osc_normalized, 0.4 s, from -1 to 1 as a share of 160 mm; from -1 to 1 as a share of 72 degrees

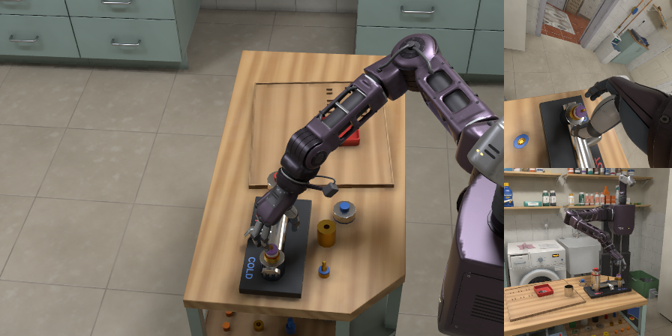R 456 -158 133, -7 -4 -100, 61 79 -7, 60, tips 13 5 105, 20 75 106, 5 78 105, -8 34 55, -17 33 50. Base. Camera 118 745 1319, 27 -64 -72, -94 -34 -6

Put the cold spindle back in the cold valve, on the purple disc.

[-0.267, -0.092, -0.056, 0.024, -0.027, 0.214, -0.07, 0.002, 0.021, 0.001, -0.001, -0.039, 0.002, 0.000, -0.040, 0.000, 0.000, 0.000, 0.000, 0.000, 0.000, 0.000, 0.000, 0.000, 0.000]
